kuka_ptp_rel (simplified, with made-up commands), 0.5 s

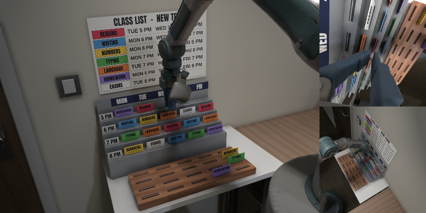R joints 3 49 85 -2 38 -82, 702 -35 203, 15 -3 -99, -97 16 -16, 8. Torso joints 383. Camera -75 431 591, 81 -43 -39, -49 -87 -7

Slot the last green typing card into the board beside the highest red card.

PTP_REL {A1 7.54, A2 -2.76, A3 14.88, A4 1.90, A5 -8.22, A6 -8.58}
GRIP(9.0)
